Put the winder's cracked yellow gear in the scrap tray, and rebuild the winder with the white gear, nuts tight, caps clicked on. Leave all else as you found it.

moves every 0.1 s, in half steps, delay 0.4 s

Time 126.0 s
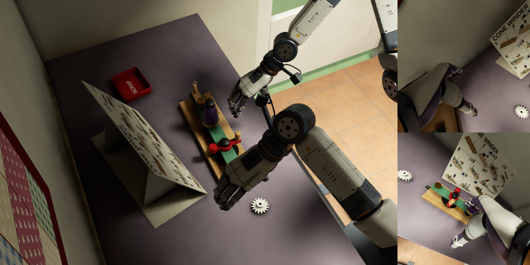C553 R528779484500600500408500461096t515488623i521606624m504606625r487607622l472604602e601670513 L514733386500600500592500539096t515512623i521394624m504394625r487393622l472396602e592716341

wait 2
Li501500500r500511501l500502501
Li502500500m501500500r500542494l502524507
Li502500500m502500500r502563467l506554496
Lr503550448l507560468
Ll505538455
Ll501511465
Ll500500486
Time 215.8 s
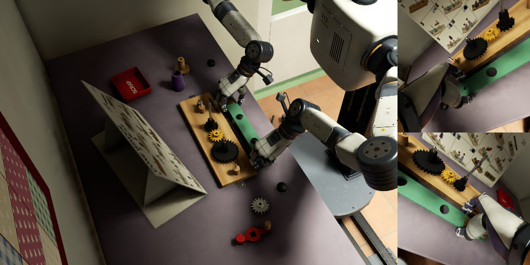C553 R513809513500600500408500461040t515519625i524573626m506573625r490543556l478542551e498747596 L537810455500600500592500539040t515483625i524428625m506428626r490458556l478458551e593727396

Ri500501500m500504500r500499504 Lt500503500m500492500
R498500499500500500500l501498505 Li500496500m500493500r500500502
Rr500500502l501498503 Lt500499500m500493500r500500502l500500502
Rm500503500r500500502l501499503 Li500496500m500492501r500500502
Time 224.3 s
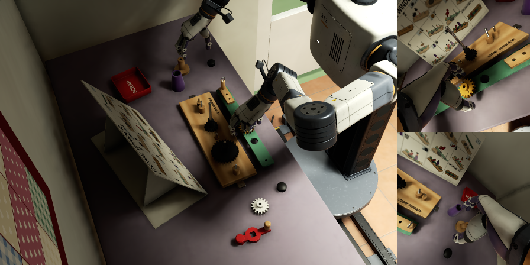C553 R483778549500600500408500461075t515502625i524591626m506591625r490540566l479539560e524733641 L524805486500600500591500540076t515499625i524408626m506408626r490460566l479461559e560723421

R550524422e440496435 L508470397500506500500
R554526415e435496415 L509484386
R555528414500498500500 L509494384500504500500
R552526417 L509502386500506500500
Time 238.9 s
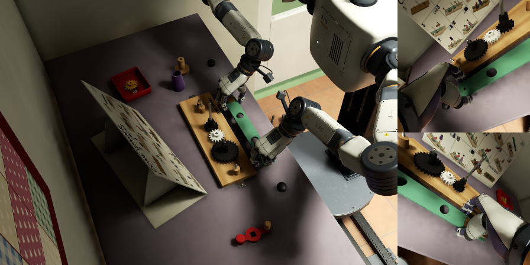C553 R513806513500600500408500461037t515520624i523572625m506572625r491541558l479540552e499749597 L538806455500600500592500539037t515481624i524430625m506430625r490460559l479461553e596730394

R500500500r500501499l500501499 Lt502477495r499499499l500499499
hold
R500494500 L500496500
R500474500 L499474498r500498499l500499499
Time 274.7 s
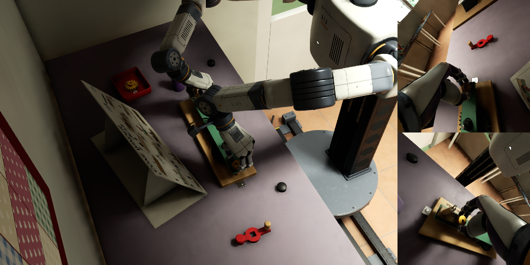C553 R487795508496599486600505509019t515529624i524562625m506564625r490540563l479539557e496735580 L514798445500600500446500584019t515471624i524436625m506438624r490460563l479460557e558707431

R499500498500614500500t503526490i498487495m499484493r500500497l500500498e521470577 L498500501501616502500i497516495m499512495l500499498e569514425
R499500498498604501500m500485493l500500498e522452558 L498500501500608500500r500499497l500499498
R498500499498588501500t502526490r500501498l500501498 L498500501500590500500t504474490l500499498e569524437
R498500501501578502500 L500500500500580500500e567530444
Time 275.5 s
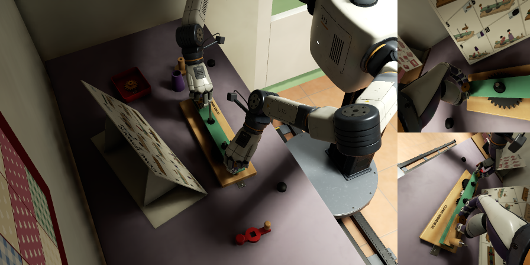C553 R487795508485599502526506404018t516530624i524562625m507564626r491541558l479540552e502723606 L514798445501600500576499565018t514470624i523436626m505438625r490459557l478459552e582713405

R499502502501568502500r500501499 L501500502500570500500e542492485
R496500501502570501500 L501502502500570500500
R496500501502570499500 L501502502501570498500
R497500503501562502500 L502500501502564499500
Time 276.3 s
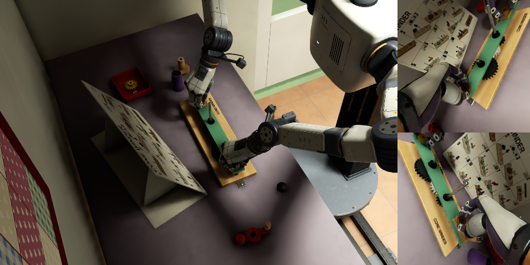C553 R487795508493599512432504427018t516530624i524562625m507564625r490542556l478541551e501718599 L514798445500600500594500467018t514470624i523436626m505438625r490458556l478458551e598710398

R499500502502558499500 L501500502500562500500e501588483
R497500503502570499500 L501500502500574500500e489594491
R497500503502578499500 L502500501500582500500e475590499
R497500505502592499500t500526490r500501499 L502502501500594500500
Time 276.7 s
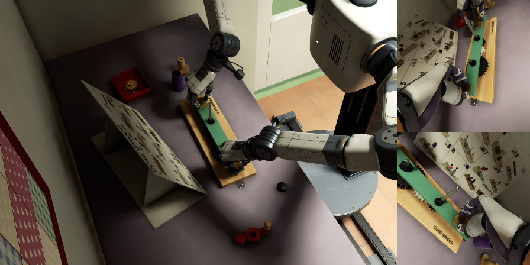C553 R487795507498599514413505451018t516530624i524562625m507564626r490542556l478541551e499717591 L514798445500600500580500440018t514470624i523436626m505439625r490458556l478458551e600720394

R499500504502600499500 L502502501500604500500
R499500504502586499500 L502500501500590500500
R501500504502564499500 L502500501498566501500
R501500504500534500500 L502500501498536501500
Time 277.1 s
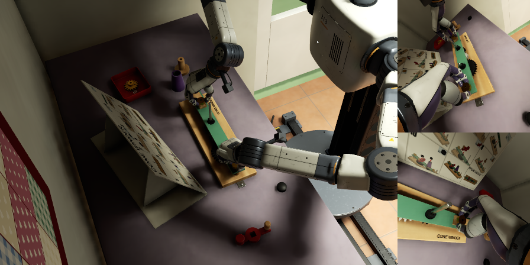C553 R487795508506599513400505506018t517530624i524562625m507563625r490542556l478541551e498717578 L514798445500600500534500406018t514470624i523436626m505438625r490458556l478458551e595738395

hold
L502500501498502499500
Li498517494m501510496r500499500
Rt499520493i498491497m499489496 Lt503480494i498513496m500508497
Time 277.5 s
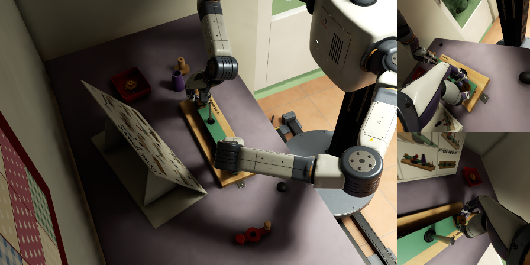C553 R487795508511599509415505552018t516529624i524562625m507563625r490543556l478541551e498721569 L514798445500600501484501401018t514470624i523436626m505439625r490458556l478458551e584741400

Rt500507498i499497499m500496499 Lt501493498i499504499m500503499
Rt500499500i500501500m500501500 Lt500501500i500499500m499499500r500501500
R503500503500496500500t500497500i500503500m500503500 L502500499498496501500t500503500i500496500m500497500
R502500501500494500500t500496500i500505500m500505500 L502500499498494501500t500504500i500494500m500495500
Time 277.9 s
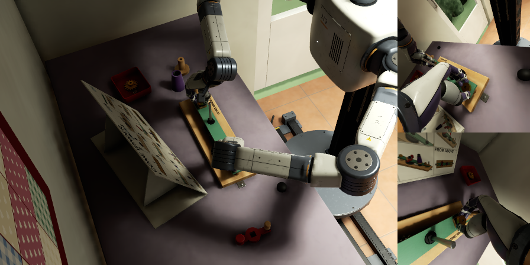C553 R487795508511599509415505552018t516529624i524562625m507563625r490543556l478541551e498721569 L514798445500600501484501401018t514471624i524437626m506438625r490457556l478458551e583741400

R502500499500484500500t499494500i500508500m500508500r500498504l500500503e502488508 L500500500498484501500t501506500i500492500m500491500r500500503l500501503e510490491
R502500499499474498500t498495500i500507500m500506500l500499503 L499500498500472500500t502505500i500495500m501493500r500501504
R502500499500454500500t499498500i500504500r500498507l501498506 L499500498500452500500t501502500r500501507l501502506
R501498498500434500500t499500500m499500500l500499503 L499500498500432500500l501501503
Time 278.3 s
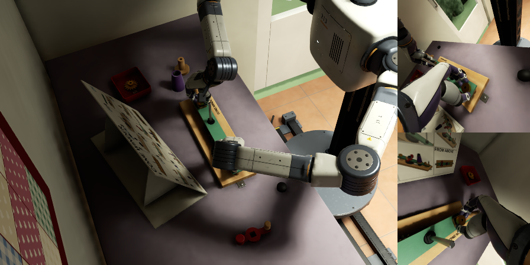C553 R487795508511599509414505550026t517526624i524566625m507566626r490543556l478541551e498721569 L514798445500600500486500401025t513474624i523433626m505435625r490458556l478458551e584741400

R502500499500414500500r500500504l500500503e502486562 L500500500498414501500r500501504e565480472
R502500501500404500500r500500502l500500502 L502498499498402501500r500500502l500500502e564460476
R502500501500412500500r500500502 L501498502501408502500r500500502
R502500501498426501500r500500502l500500502 L501498502501422502500e533458492
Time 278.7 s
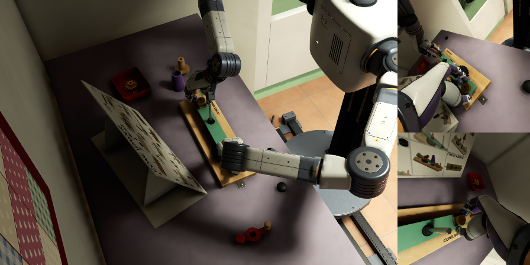C553 R487795508508599513402505521036t516522624i524572625m507572626r490540563l479540556e498719575 L514798445501600500519500402035t515478624i523428626m506428625r490459563l478461556e591739396

R500500500498432499500 L500500500501430502500r500500501l500500502
R500500500499434498500l500500501e509502558 L500500500501432502500
R502500501500436500500 L501500504502434499500l501500501e506500498
R502500501498436501500l501499500 L501498502500434500500
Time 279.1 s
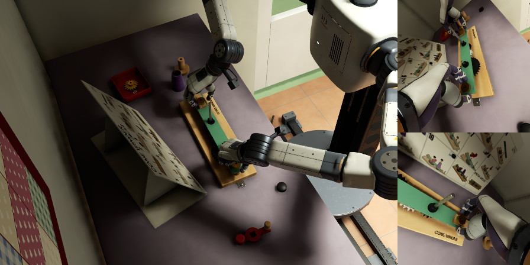C553 R487796508499599515409505460035t515522624i524572625m506572626r490540565l478540558e499717589 L514798445501600499574499432035t515478624i523428626m506428625r490460565l478461558e602732392

R501500502498436501500e513498542 L499500498500432500500
R501500502499432498500e514486531 L498500499501430502500
R501500502499430498500e512482519 L498500501501428502500
R501500502500430500500 L498500501500426500500
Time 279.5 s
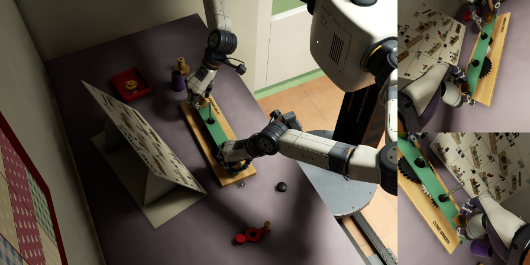C553 R488796508491599513442505419035t515522624i524572625m506572626r490541566l479539559e501718599 L515798445501600500598499480035t515478624i523428626m506428625r490460566l479461559e603729392

R498500501498432501500e501522518 L498500501500428500500
R498500501498434501500e496548520 L498500501498432499500
R499502502500434500500 L498500501499432498500
R499500504500428500500 L498500501499426498500
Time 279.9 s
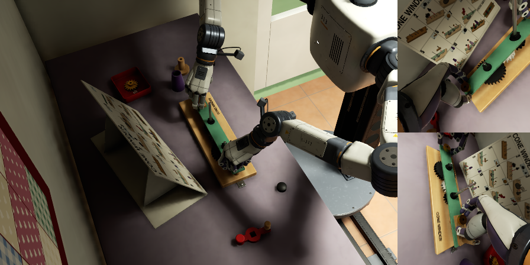C553 R488796508487599508482506402035t515522624i524572625m506572626r490541566l479539559e503715604 L514798445500600501597500525035t515478624i523428626m506428625r490460566l479461559e597731394

R499500502500420500500 L500502500499418498500
R499500502500414500500 L501502502499410498500e427508543
R499502502500404500500 L501502502499402498500e421488557
R498502501500394500500e479526431 L501502502499392498500e420456568
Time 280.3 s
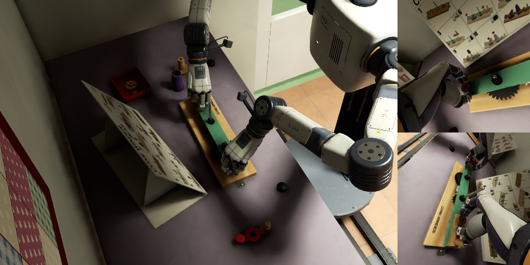C553 R487795508485599501530506405035t515522624i524572625m506572626r490541566l479539559e502725607 L514798445499600500572500569035t515478624i523428626m506428625r490460566l479461559e585732399

R498502501500390500500 L500500500499388498500e430436572
R498498499500394500500 L498498501499392498500e440432572
R500500500502414499500 L500498500501412498500e459446558
R500500500502432501500 L500498500502428499500e473468542
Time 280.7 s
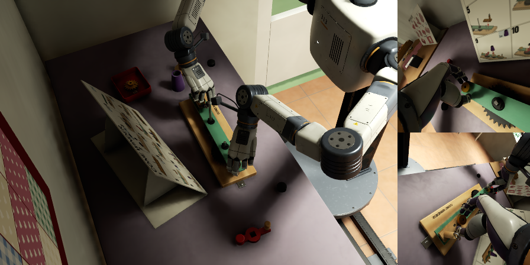C553 R487796509488599491583505445035t515522624i524572625m506572626r490541566l479539559e498733598 L514799445499600500511500599035t515478624i523428626m506428625r490460566l479461559e570730410

R498500501502438501500 L500500500502436499500e479472536
R498500499502442501500 L501502502501442498500e476434564
R498500499501450502500 L500500500499448498500e475406591
R499502502501460502500 L498494499498460501500e483424582
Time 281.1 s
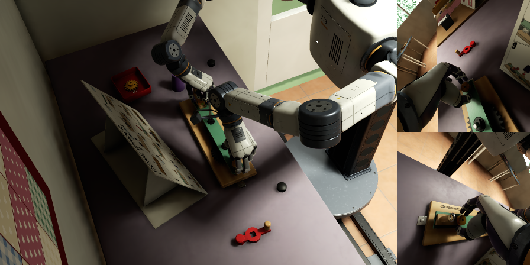C553 R487795508496599485600505506035t515522624i524572625m506572626r490541566l479539559e496735583 L514798445500600500447500585035t515478624i523428626m506428625r490460566l479461559e561719422

L498494501501478502500
R499500498502494499500
hold
R499500498500500500500
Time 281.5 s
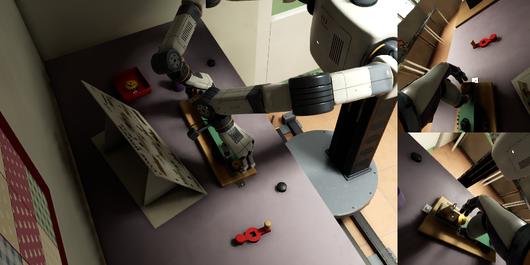C553 R487796508501599485591505541035t515522624i524572625m506572626r490541566l479539559e496734575 L514798445500600499420501560035t515478624i523428626m506428625r490460566l479461559e556705437

R501500502
Rt500503500i500497500m500496500 Lt500497500i500505500m500503500
Rt500504500i500496500m500494500 Lt500495500i500506500m500505500
Rt500504500i500496500 Li500506500
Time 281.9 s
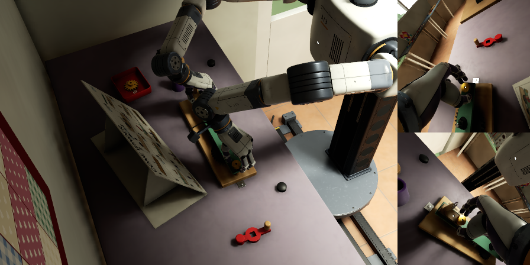C553 R487796508502599485590505544035t515522624i524572625m506572626r490541566l479539559e496734574 L514798445500600500418500557035t515478624i523428626m506428625r490460566l479461559e556704438

Rt500504500i500496500m500494499 Lt500496500i500506500m500505500
Rt500504500i500496500m500494499 Lt500496500i500506500m500505500
Rt500499500i500496500m500495500 Lt500496500i500502499m500505500
R500500500500502500500i500496500m501500500 L500500500500502500500t500497500i500504499m500501500
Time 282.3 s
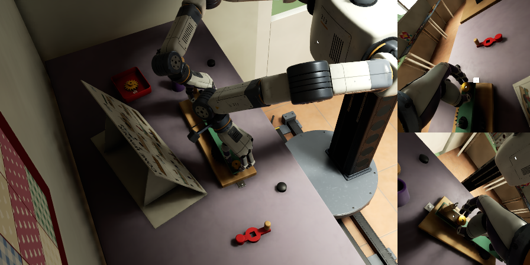C553 R487795508502599485590505544027t515525624i524568625m506566626r490541566l479539559e496734574 L514798445500600500418500557026t515474624i523434626m506433625r490460566l479461559e556704438

R500500500500504500500i500496500 L500502500500504500500t501487496i499509497m500505497r500500498l500500499
R500500500500508500500i500498500m500501499 L501502502500508500500t502476492i498514496m500510495r500500497l500500497
R500502500500522500500t500510498i499497499m499494498r500500499 L501500502500522500500t503472489i497515494m499512494e504506486
R500502500500538500500t501520495i498492497m499489496r500500497l500500498 L500500500500540500500i497515495r500500497l501500497e510514470
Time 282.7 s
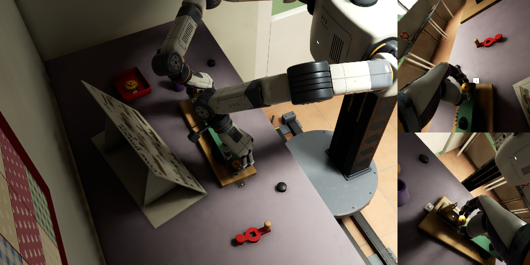C553 R487795508501599485590505543024t515525624i524564625m506563626r490541566l479539559e496734574 L514798445500600500418500558022t515473625i524436626m506436626r490460566l479461559e556704437

R500500500500566500500t502520494i498491497m500489496l501500497 L502500501499570498500t502473490i498516495m499513495r500500497e519528446
R502500499500594500500t502520494i499490497m500488496r500500497 L502500501500598500500l501499498e529518443
R502500499500612500500t502522493i499489496m499486495r500500497l501501497 L500500500500614500500t501473490r500500497l500500498e540510438
R502500499498616501500t502524492i498488496m499485494 L501500502500618500500e548514431
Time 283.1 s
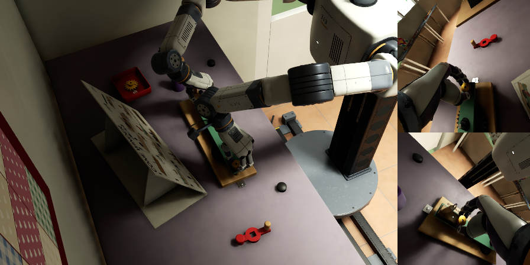C553 R487796508499599485596505529020t515528624i523562625m506563625r490540565l479539559e496735577 L514798445500600500429500570019t516470624i523437625m505437624r490460563l479461556e557705435

R499500498499616502500t503525491m499485493r500500497l500500498 L500500500500620500500r500499497l500500498
R499500498500614500500r500500497l500500498e523470577 L500500500500618500500e570508427
R499500498498602501500l500500498e521452554 L501500502500606500500e572520428
R498500499498588501500r499501497l500501498 L501500502500592500500r499499499l500499499
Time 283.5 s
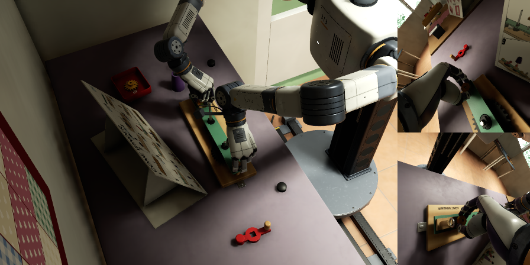C553 R487796508489599490590505457019t515529624i524562625m506563625r491540561l480540555e497734594 L514798445500600500496500600018t516471624i525438626m505437625r491460559l479460554e565709422

R498500501501580502500e515438514 L500500500501582502500e573532438
R498500501500574500500 L500500500501576502500
R498500501500568500500t501524491i498487495r500501499l500501499e507462496 L502500499501572502500r500499499l500499499
R499500502501564502500 L502500499500570500500
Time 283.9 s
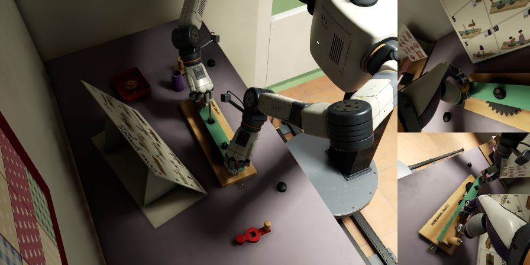C553 R487796508485599501531505405018t516529624i523562625m506563625r490541557l479540552e501726606 L514798445501600500572500570018t516470624i525438626m505437625r490459557l479459552e578711408

R499502502501566502500 L500500500500568500500
R498500501501568502500t501524491m499484493r500502499 L502500499500570500500e542492485
R498500501500570500500 L502500499500572500500
R497500503500568500500 L502500501500572500500
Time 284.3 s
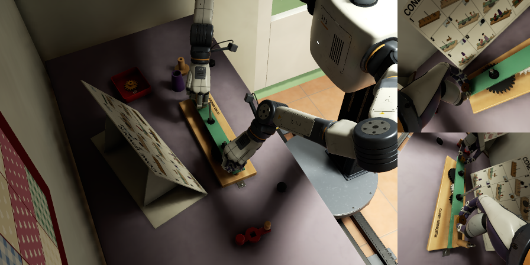C553 R487796508487599507482505402018t516530624i523562625m506563625r490542556l478541551e503717605 L514798445500600500597500525018t515471624i525438626m505437625r490458556l478458551e592715399

R497500503502562501500 L502500499500564500500
R497500503502554501500 L500500500500554500500e502494501
R497500503502550501500 L500500500500550500500e510532486
R497500503502550499500 L500500500500550500500e516566476
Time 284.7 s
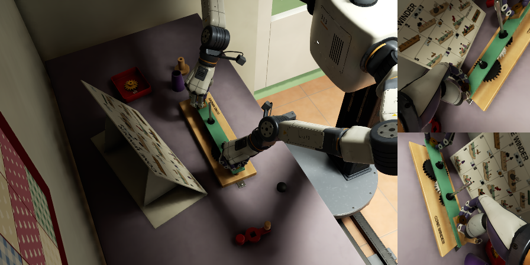C553 R487796508492599511443505418018t516530624i523562625m505563625r490543556l478541551e501717601 L514798445501600500598499481018t515470624i525438626m505437625r490458556l478458551e598712397

R499500502502552499500 L500500500502554501500e512580478
R497500503502564499500 L500500500500564500500e505594482
R497500505502574499500 L500500500500576500500i496516494r500499500e486596494
R497500505502584499500t500524491e495502428 L499500498500588500500e464584507
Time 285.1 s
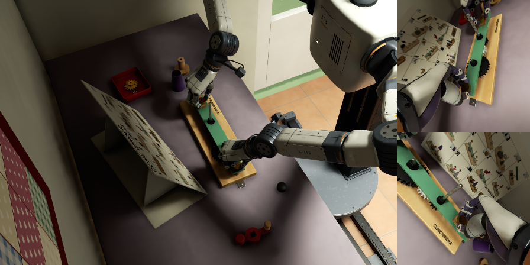C553 R487796507497599514417505444018t516529624i523562625m505563625r490543556l478541551e500717593 L514798445500600499584499446018t515470624i525438626m505437625r490458556l478458551e600718395

R497500505502598499500 L500500500500602500500
R497500505504600499500 L500500500500602500500
R499500504504582499500e500512444 L498500501500584500500
R502500506502554499500t499525491i498489496 L498500501500556500500
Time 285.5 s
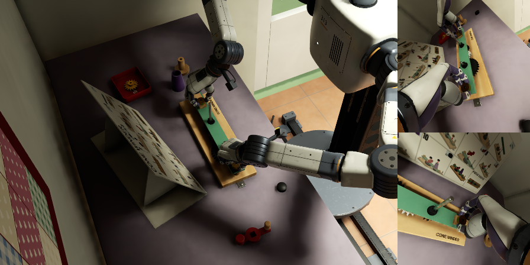C553 R487796507504599513400505492018t516529624i523562625m505563625r490543556l478541551e498717581 L514798445500600500546500411018t515470624i524438626m505437625r490457556l478458551e597736394

R503500503502526499500 L500500500498528501500
R503500503
hold
hold
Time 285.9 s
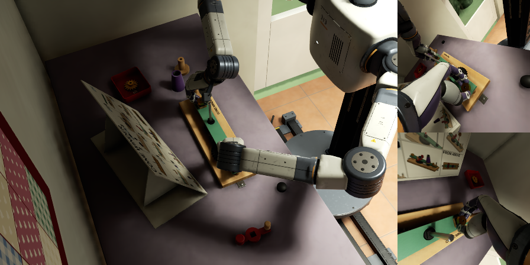C553 R487796508511599509413505549018t516529624i523562625m505562625r490543556l478541551e498719569 L514798445500600501488501401018t515470624i524438626m505437625r490457556l478458551e584741399

Rt499516495i499493498m500491496 Lt501483495i498510497m501508497
Rt500503500i500499500m500498500 Lt500497500i500502500m500501500
R503500503500496500500t500498500i500502500m500502500 L500500500500498500500t500502500i500498500m500498500
R503500503500494500500t500497500i500504500m500504500 L500500500500494500500t500503500i500496500m499496500
R502500501499484498500t499494500i500507500m500508500r500499501l500499501 L500500500500488500500t500507499i500491499m500493499r500501501l500501501
R502500499499472498500t499494500i500508500r500499502l501498503 L501500502500478500500t500507500i499491499m500492500r500500503
